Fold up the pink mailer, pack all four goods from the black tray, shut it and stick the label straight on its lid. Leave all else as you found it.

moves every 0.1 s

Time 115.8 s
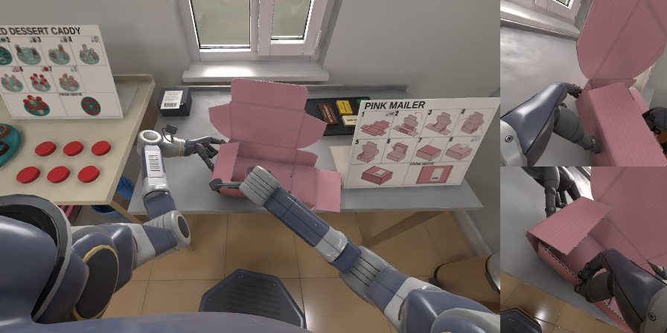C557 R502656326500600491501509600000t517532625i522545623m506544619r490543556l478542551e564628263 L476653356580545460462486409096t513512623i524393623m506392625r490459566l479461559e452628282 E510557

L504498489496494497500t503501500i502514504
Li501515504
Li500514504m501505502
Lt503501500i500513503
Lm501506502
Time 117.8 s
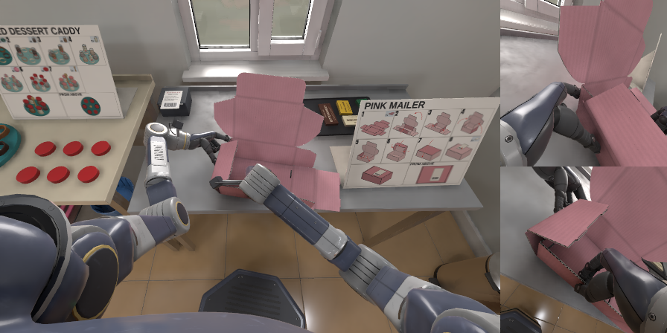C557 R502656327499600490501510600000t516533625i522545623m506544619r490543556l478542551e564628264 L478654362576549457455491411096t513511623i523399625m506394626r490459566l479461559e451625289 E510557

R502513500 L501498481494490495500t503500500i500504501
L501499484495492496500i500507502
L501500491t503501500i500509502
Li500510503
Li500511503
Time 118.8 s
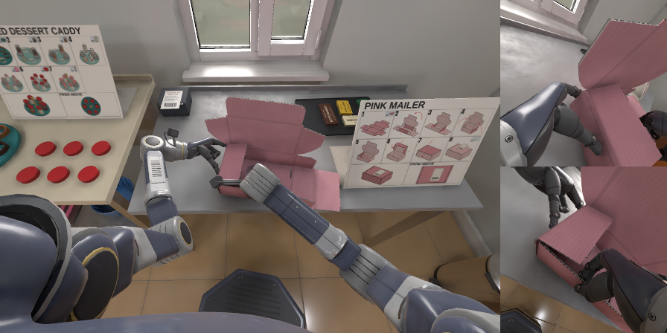C557 R502656327499600490501510600000t516533625i522545623m506544619r490543556l478542551e564627264 L479653357583542463464489407096t516514621i523401626m506394626r490459566l479461559e453629280 E510557

Lt501503499
Lt500502500
L501500499498500501500i500507502
L501496501491500503500i500508502
L502493502486500505500
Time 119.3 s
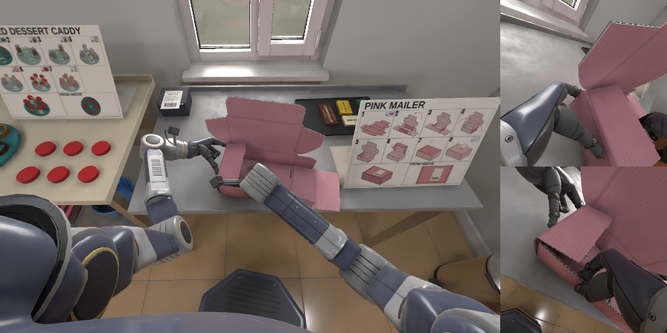C557 R502656327499600490501510600000t516533625i522545623m506544619r490543556l478542551e564627264 L479652357582542461465482408096t515517620i523401626m506394626r490459566l479461559e453628282 E510557

L504492502485496505500i500507501
L506494500489492504500t501499500
L506500496500491501500i501505501
L504505494509492498500
L502508494513496496500t499498501
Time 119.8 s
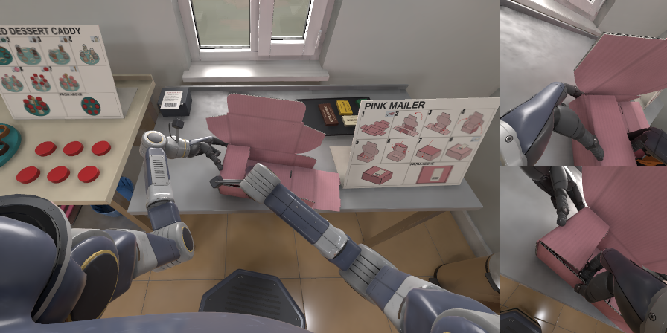C557 R502656327499600490501510600000t516533625i522545623m506544619r490543556l478542551e564627264 L480650357585541468477474406096t519520618i524402626m506394626r490459566l479461559e454630276 E510557

L501510494513499497500t495496502
L502510495508499498500t490495502i499504501
Lt487495502
Lt484495502
Lt483496502i500504501
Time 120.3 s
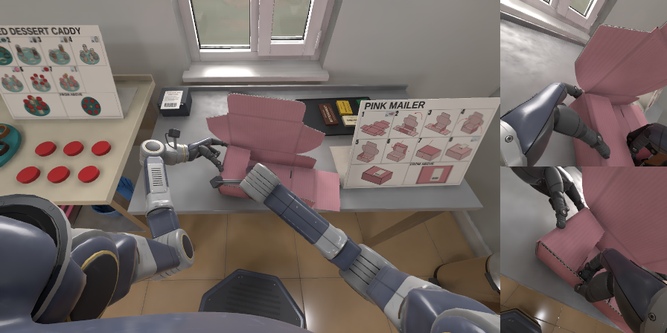C557 R502656327499600490501510600000t516533625i522545623m506544619r490543556l478542551e564628264 L480651357587541473477484404096t528521618i523401626m506394626r490459566l479461559e455631274 E510557

L504508496502500501500t482496502
L504510497500500502500t480495502
L504512497498500502500t479495501i500504500
L504513497497500502500t477494501i500503500
R501512498t502531487i497491495m499496498 L503512497497500502500t476494501
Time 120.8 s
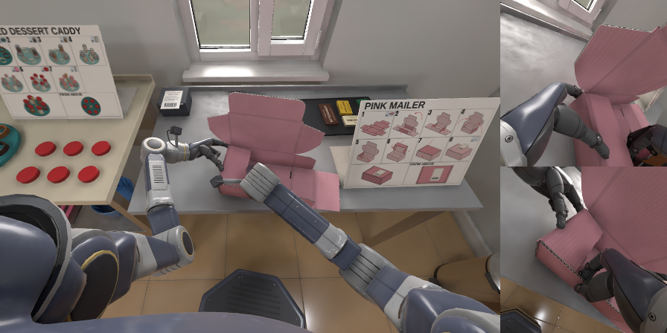C557 R502656328499600490501510600000t516533625i522545623m506544619r490543556l478542551e564627264 L480652357586540470477478405096t527520618i524401626m506394626r490459566l479461559e454631276 E510557

R501510497500501499500t500509498i499497499m500499500 L503511496t475494501i499505502
R501508496501502499500t500499500i499500500m500501500 Lt474494500i499507502
R500505495502502499500t499498500i498502500m501502500 Lt472494500i499505501
R500498497503503500500t500497500i500503500m501504500 Lt474491500
R500493497503503500500t501498499i500506500m501506501 Lt489495500i500501500
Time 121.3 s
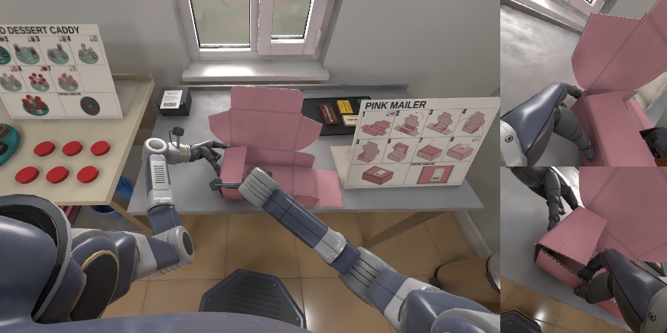C557 R503657326499600492505508600004t515527626i522547623m506546620r490543556l478542551e564628261 L480655356586541469477476406096t499516617i523403626m506394626r490459566l479461559e454631274 E510557

R500493497504503500500t501500499i501510501m500509503r500499502l500499501 L501500498t497497500
R499492496508503501500t501499498i501514501m500513504r500498506l501498505 Lt503498501
R498491495513503502500t501502499m500511504r500499505l500499504 Lt507500502
R500491496514503502500t500499499i500510501m500512503r500499503l500499503 Lt510500503
R501492499514501502500i500507501m500508501r500498504l501498503 Lt510500503
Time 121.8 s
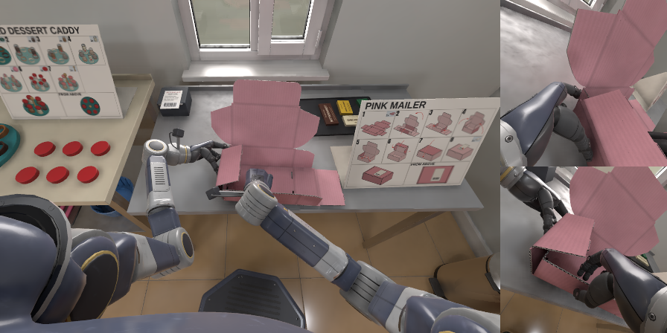C557 R502653325497600509511491599025t515523624i524563625m507562625r490541561l478540555e564631254 L480655356586541469477477405096t500516618i523402626m506394626r490459566l479461559e454631274 E510557

R501492500514499502500t501497499i500507501m500508501l501498503 Lt510499502
R501493500514499502500t501498499i500505500m500506500 Lt508499502
R501494500514500502500t502496499i500506500m500506500r500500502l500500501 Lt507498502
R501494500513499502500t502496500i500506500m500506500l500501501 Lt508498502
R500495500510499502500t502495500i500506500m500506500r500501501 Lt507497502
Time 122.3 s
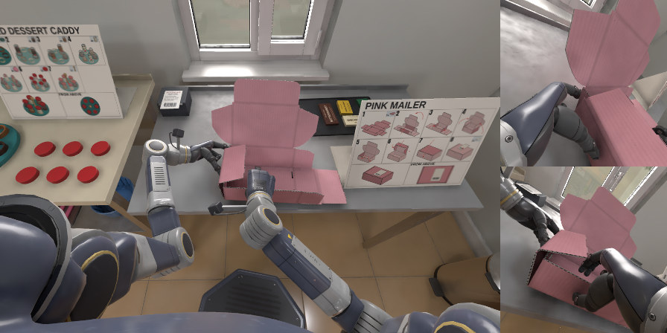C557 R502648326493594534510466594044t515515623i524573625m507573625r490539565l479538558e560634234 L480655356586541469477477405096t511517619i523402626m506394626r490459566l479461559e454631274 E510557

R498497501507499502500t502495500i500506500m500506500r500501501l500501501 Lt507497502
R495499503503499503500t501495500i500505500m500505500 Lt503496501
R492500505501499504500t501495500i500505500m500505500 Lt504496501
R487500506500499504500t501496500i500505500m500504500e512498528 Lt502496501
R485501506498498504500t502495500i500506500m500506500e514497536 Lt498495502
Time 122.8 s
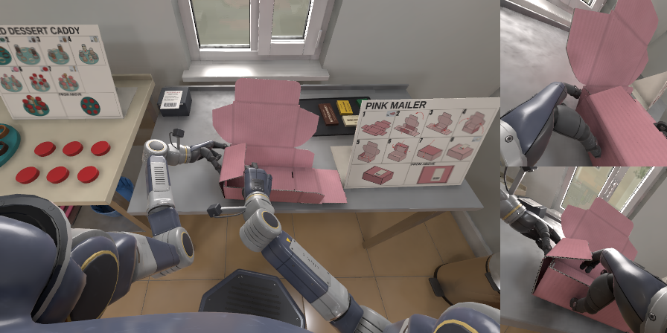C557 R498647329487591540510461592062t515505624i523582625m507582625r490540566l478539559e561634236 L480655356586541469477477405096t514516619i523401626m506394626r490459566l479461559e454631274 E510557

R487502508497499506500t502495500i500508500m500506500 Lt499495502
R489503508496499508500i500507500
R494505506492499508500
R498507504489499508500t501504501i500501500m500499500 Lt507497502
R500507503488499507500t501511501i500495500m500496500r500500499l500500499 Lt503496502
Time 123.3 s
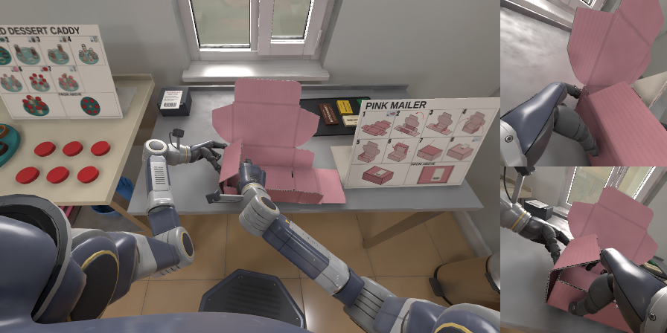C557 R493650332474592528512475596076t514498624i523590625m507587625r490540566l478539559e565632248 L480655356586541469477477405096t510514620i523401626m506394626r490459566l479461559e454631274 E510557

R501506503488499505500t501519501i500491500m499492499r500500497l501500497 Lt507497502
R500505504487499504500t502525500i500489500m499490499 Lt501497502i500504501
R499504504487500504500t501502500i500503500m500505500r500500501l500500501 Lt502497501
R499503505487500503500 Lt505498501i499505501
R498504505488500502500t503497500 Lt502499500
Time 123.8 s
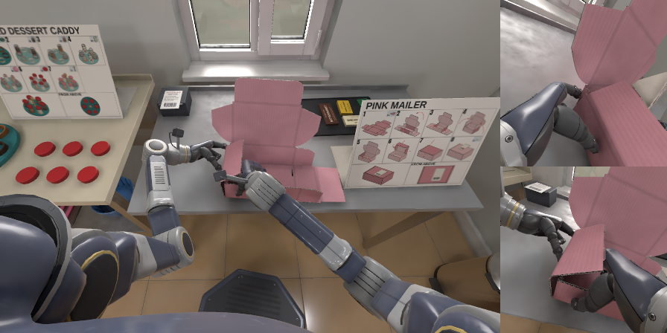C557 R492653333466594504512500599066t513505624i523586626m506586625r490540565l479539559e566629258 L480655356586541469477477405096t511511621i523401626m506394626r490459566l479461559e454631274 E510557

R495508505492500501500t503500500 Lt505500501i499505501
R494511506t503502501 Lt501499501i500505502
R497507504t504504501 Lt503500501i500506502
Rt504506501 Li500507501
Rt504508501 Li500505501
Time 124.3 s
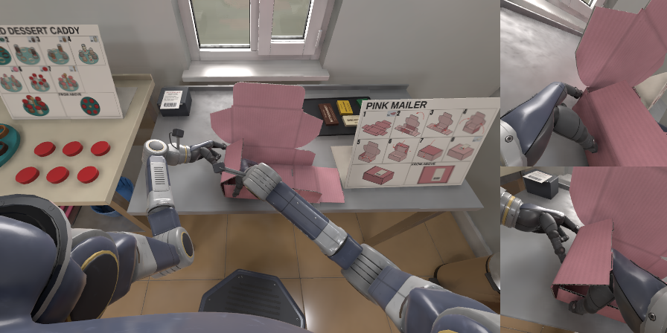C557 R490656335465594498512507599073t514500624i523588626m506588625r490540566l478539559e565627263 L480655356586541470477478405096t509509622i523402627m506394626r490459566l479461559e454631274 E510557

R500500500t503509501 Lt505502500i500502500
hold
Rt503509500 Lt504503500
hold
Rt503509500 Lt502503500
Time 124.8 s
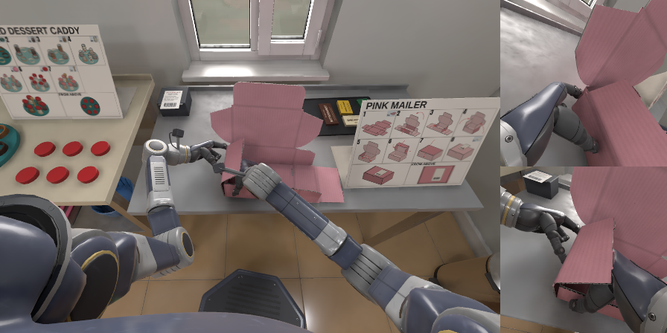C557 R490657335465594498512507599069t515504624i523588626m506588625r490540566l478539559e565627263 L480655356586541470477478405096t510511622i523400626m506394626r490459566l479461559e454631274 E510557

hold
Lt500502500
Rt502509501
R500499498501498499500 L501500499501502501500i499505501
R498498495502494499500 L499502503504507503500t502501500
R497498493503492499500t502508500e505500498 L498503506505511504500
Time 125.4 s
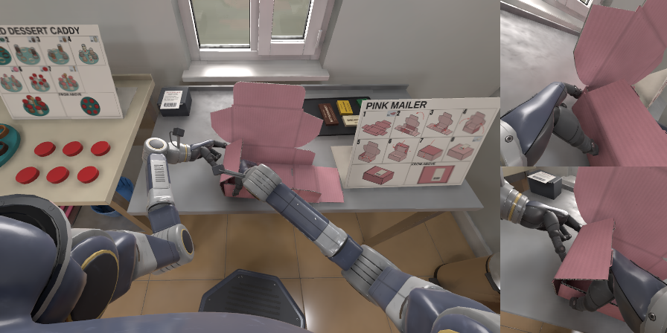C557 R489657334466594497508505600065t516508625i523588626m506588625r490540566l478539559e566628262 L480655357584544467473480406096t510513622i523401626m506394626r490459566l479461559e454630277 E510557

R496498491503491498500 L498503507506512505500i500506501
R496498490504491498500t501504500 L498503508507511505500t502499500
R497498490504492498500t501502500 L499503509508509506500t502498500i500506502
R499499489505496498500t501500500 L499502510509508506500t500498500i500506502
R500498488507500497500t500499500 L499502511509508506500t500498501i500503501
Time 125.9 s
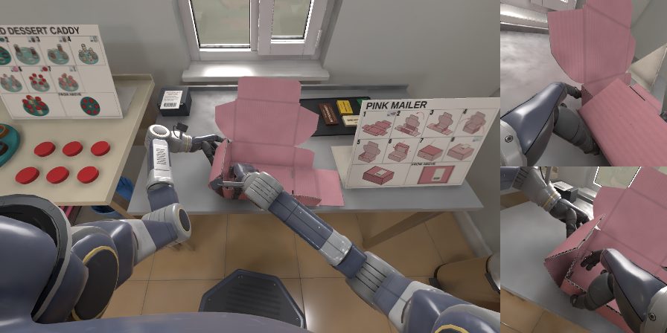C557 R488656329470595501494497600062t517511625i523588626m506588625r490540566l478539559e567629258 L478658362571557458456488411096t512512622i523406627m506394626r490459566l479461559e451625287 E510557

R501498488508502497500t500497500 L500503511509508505500t502499501i501500499
R501497489508502498500 L500503511509508503500t503500501i501497499
R504497489507503497500t499501500m500499501 L499502509507506502500t503501501i501495499
R508497489507504495500t499506499i500497500m500497500r500500499 Li500498500
R513497490507504494500t500517498i500492500m500492499r500500497l501500498 Li500497499
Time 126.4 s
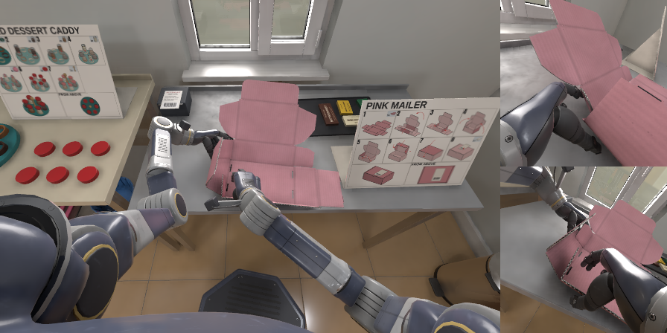C557 R490655324477596516498483599062t516511625i523588626m506587625r490540566l478539559e565632246 L477660367562566457446497416096t515513623i523403627m506394626r490459566l479461559e450621294 E510557

R517497491507504493500t499500500i500498500m500497500r500500501l501500501 L501499498500500500500
R520498493507503493500t499498501i500495500m500495501r500500501 Li501497499
R521498493507503494500t499501500m500498500r500500501l500500501
R521498493507503494500t501515498i500493500m500494499r500500497l500500498e467495445
R519500493507503493500t500502500m500496500r499500500l500499500e472491455
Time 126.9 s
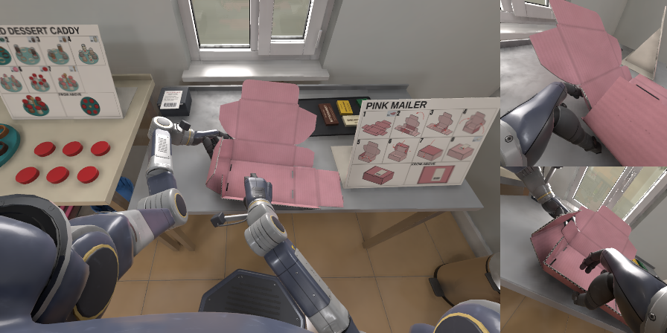C557 R501653321490595530501470595044t515520624i523580626m506579625r490540565l479539559e553633221 L478660367562566457446496416096t515512623i523401626m506394626r490459566l479461559e450621294 E510557

R517501493506504493500t500506499i500494499m500494499r499500500l500500499e481491466 Li500501500
R514501493506504493500t501516496i499489498m500488498r500501498l500501498
R510501494506503495500t502525493i499487497m500486496r500500497l501500497
R508502494506502497500t502526491i499487497m499487496r500500497l501500497 Li500501501
R505502495504502499500t500509497i500496499m500496499r500500497l501501498 Li500502501
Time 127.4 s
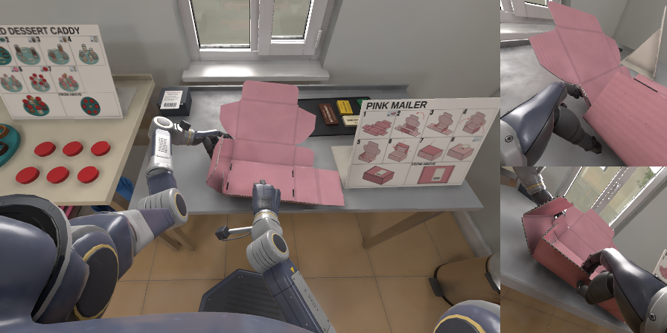C557 R508654319501591541503459591006t517542619i522563623m506563621r490540562l479539556e546628206 L478660367562566457446496416096t515512623i523401626m506394626r490459566l479461559e450621295 E510557

R502502496t500504500i500496501m500496501l500500498 Li500503501
R501502497t497476507i501506503m501507504r500500506l500499504
R501501498t497473507r500500506l500499505
Rt498480504
Rt500496501m500502501r500500501 Li501499500
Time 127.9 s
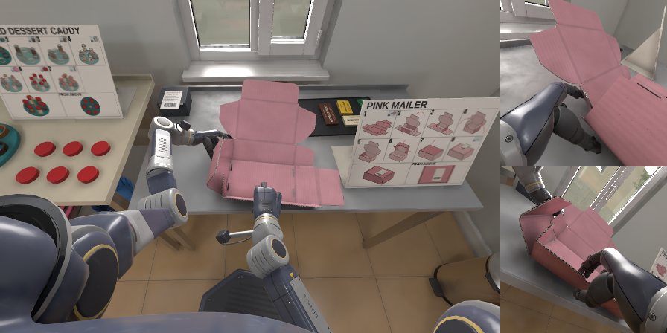C557 R508655318502591542504458591031t514521625i523567625m507568625r490540566l479539559e546627204 L478660367562566457446496416096t515512623i523404627m506394626r490459566l479461559e450621295 E510557

Rt501504500
Li501498499
hold
R501499499 Li500497499
Li500499500
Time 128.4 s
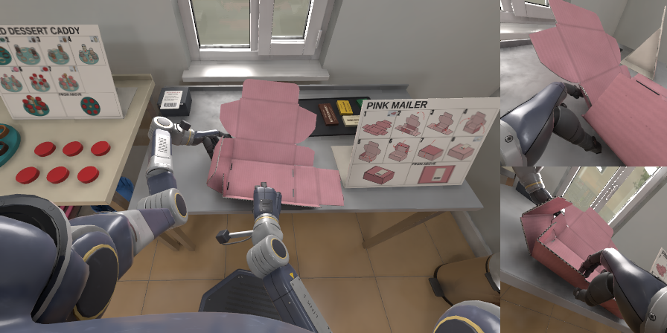C557 R508655318502591542504458591028t515525625i523567625m507568625r490540566l479539560e546627204 L478660367562566457446496416096t515512623i523402626m506394626r490459566l479461559e450621295 E510557

R500499499 Li500501500
Li500501500
hold
Li500501501
Li500502501
Li500501500
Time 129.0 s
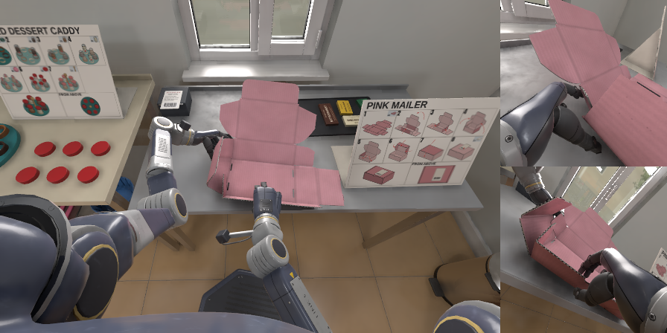C557 R508655318502591542504458591028t515525625i523567625m507568625r490540566l479539560e546627204 L478660367562566457446496416096t515512623i523403627m506394626r490459566l479461559e450621295 E510557

Li501499499
Li501497499
hold
Rt500503499i500499500m500498500
Rt500506499i500496500m500495500
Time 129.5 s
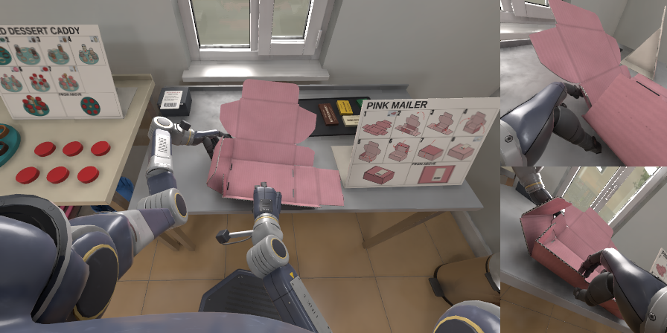C557 R508655318502591542504458591027t515526625i523567625m507568625r490540566l479539560e546627204 L478660367562566457446496416096t515512623i523401626m506394626r490459566l479461559e450621295 E510557

Rt500506500
Ri500496500m500495500 Li500501500
Rt500503500i500496500m500495500
Rt500504500i500496500m500495500 Li500501500
Rt500505500i500496500m500495500 Li500501500
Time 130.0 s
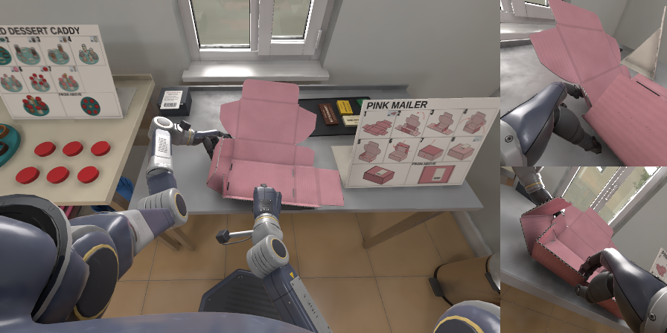C557 R508655318502591542504458591012t515533624i523561625m507560625r490540566l479539560e546627204 L478660367562566457446496416096t515512623i523402626m506394626r490459566l479461559e450621295 E510557

Ri500496500m500495500 Li500501501
Rt500505500i500496500m500495500 Li500501501
Rt499505500i500495500m500495500 Li500502501
Rt499500500i500495500m500495500 Li500502500
Ri500495500 Li500501500
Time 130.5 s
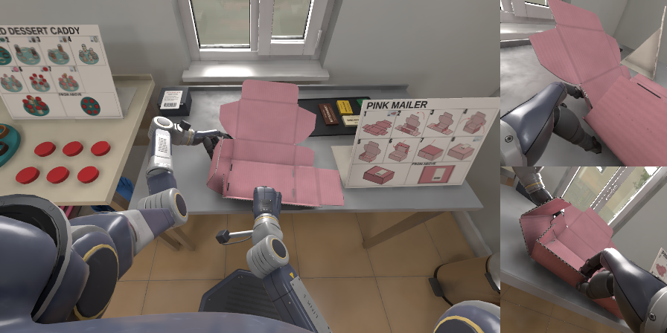C557 R508655318502591542504458591001t515537625i523554625m507553626r490540566l479539560e546627204 L478660367562566457446496416096t515512623i523404627m506394626r490459566l479461559e450621295 E510557

Rt501512496i499496498m499495497r500500499 Li500499499
Rt503529488i498491495m498490493r500500497l500500498 Li500499500
Rt505540479i496486492m498485490l501500497 Li501498499
R501503500499502500500t506539479i496483492m499483490r500500497
R501507502498504500500t506537479i498482491m499482489r500500497l501501497 Li501500500
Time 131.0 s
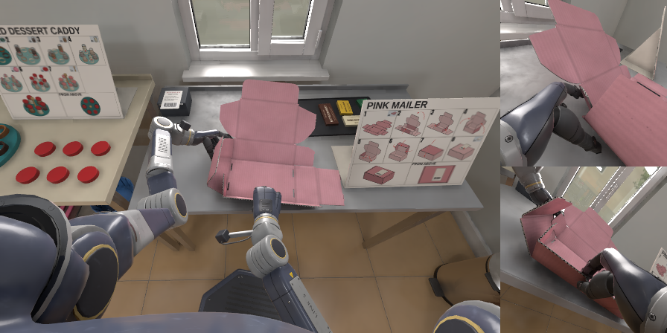C557 R508655318502591541505459591000t514541624i520553624m506552625r490540563l479539557e546628205 L478660367562566457446496416096t515512623i523403626m506394626r490459566l479461559e450621295 E510557

R502506505494504501500r500500497 Li500502501
R501503507490502501500i497483492r500500497l500500498
R501502507488500501500r500500497l500500498
R500503506488500502500e512510536 Li501501500
R501506505488500502500t505537479i496484492r500501497l500501498e506507530 Li501500500
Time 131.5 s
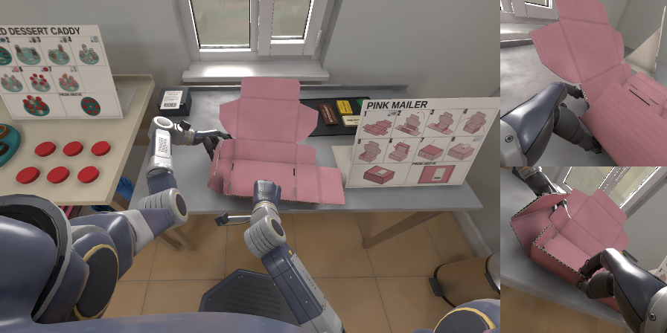C557 R508656321502597526509474596000t515540624i524552625m507552625r490540559l479540553e549632220 L478660368562566458446496416096t515512623i523404627m506394626r490459566l479461559e449621295 E510557

R501508504489500501500e492502517
R501509504490500500500e476498505
R501510506489500501500r499501499l500501499e464494501
R502511507488500501500e457491504 Li501500500
R502513508487500501500e459490510 L501499501
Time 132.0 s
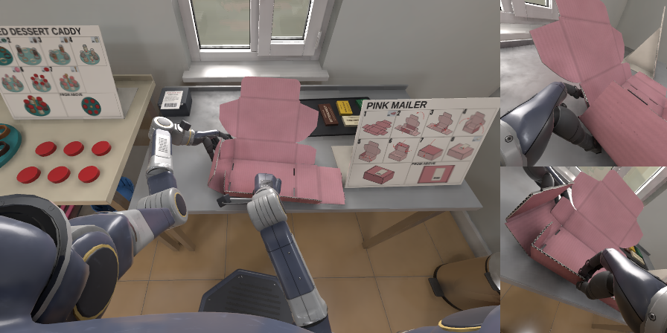C557 R509656324501600507509493599000t515539624i523551624m507551624r490542557l478541552e534631225 L478660368562566458446497416096t515512623i523403626m506394626r490459566l479461559e450621296 E510557

R502513508489500501500i497486493r500502499 L502498503499501499500
R502514507492500501500 L504496504499503498500
R502514507493500501500 L504495504499503498500
R502513506493500500500 L504496503499502499500
hold
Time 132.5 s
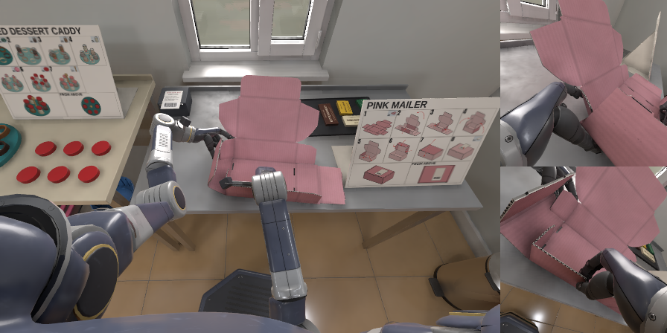C557 R509656327499600492509508599000t514538625i522549623m506549623r490543556l478542551e520626232 L479658369563563454443496418096t515512623i523403626m506394626r490459566l479461559e449618299 E510557

hold
L501499501i501499500
hold
hold
Li501499499
hold
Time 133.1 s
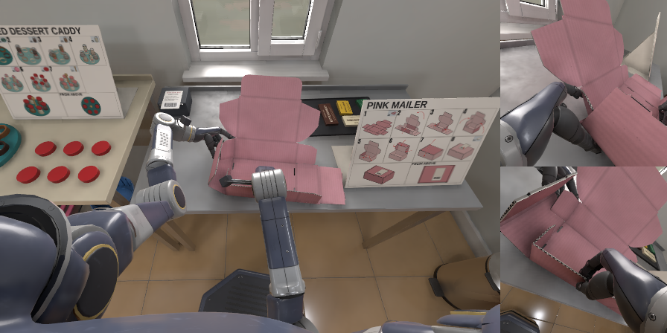C557 R509656327499600492509508599000t514538625i522549623m506549623r490543556l478542551e520625232 L479658369562563454443496418096t515512623i523403626m506394626r490459566l479461559e449618299 E510557

Li501498499
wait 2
Li501499500
Li501500500
hold
Li501501501
Li500501501
Li500502501
Li500502500
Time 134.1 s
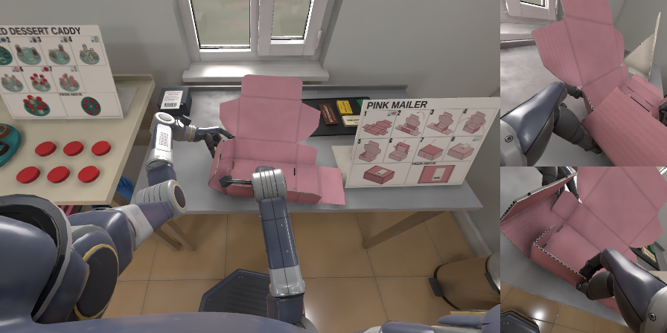C557 R509656327499600492509508599000t514538625i522549623m506549623r490543556l478542551e520625232 L479658370562563454443496418096t515512623i523402627m506394626r490459566l479461559e449618299 E510557

hold
Li501500500
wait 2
Li501499500
hold
Li501499499
hold
Li500498499
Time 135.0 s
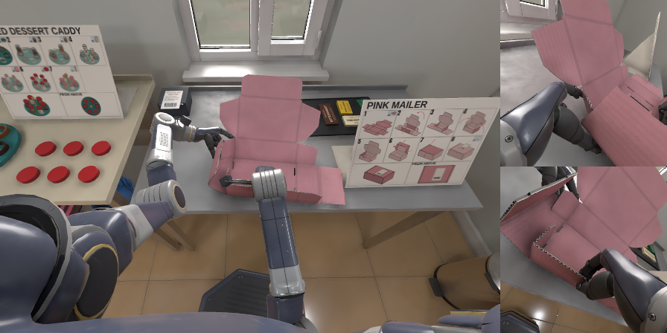C557 R509656327499600492509508599000t514538625i522549623m506549623r490543556l478542551e520625232 L479658369562563454443496418096t515512623i523402626m506394626r490459566l479461559e449618299 E510557

hold
Li500499500
hold
Li501501500
Li501502501
Li501503501
hold
L501499497497499500500i501501500
